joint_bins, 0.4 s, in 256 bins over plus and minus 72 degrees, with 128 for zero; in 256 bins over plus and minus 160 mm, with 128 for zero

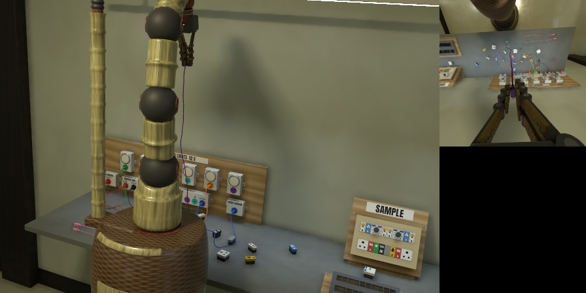R joints -18 -12 12 76 -5 91 19, 469 125 837, 24 -1 -97, 1 100 -1, 11. Torso joints 433. Base. Camera -1087 -596 968, 91 32 -27, 35 -93 8

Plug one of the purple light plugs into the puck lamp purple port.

154 129 127 126 134 128 102 0 128 128 128 128
